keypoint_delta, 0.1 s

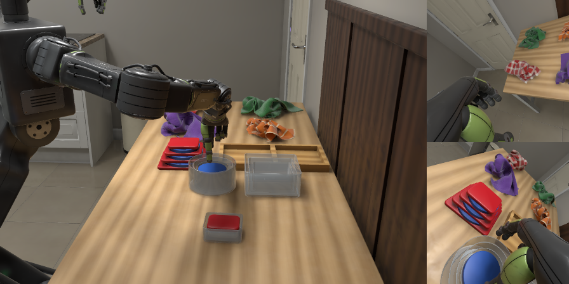R -14 488 1172, 0 100 -1, -3 1 100, 91, tips 15 -6 125, 24 100 125, 7 100 126, -10 40 66, -21 39 60. L -454 145 1722, 0 100 0, -78 0 -62, 55, tips 15 -12 124, 21 -82 126, 4 -82 125, -12 -83 122, -27 -84 109. Base. Camera 591, 0 37 93, 100 0 0

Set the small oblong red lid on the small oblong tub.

R476498544496501498502499507t500500500i500500500m500500500r500500499l500500500 L500500500500500500500500500t500500500i500500500m500500500r500500500l499499500 B500500500
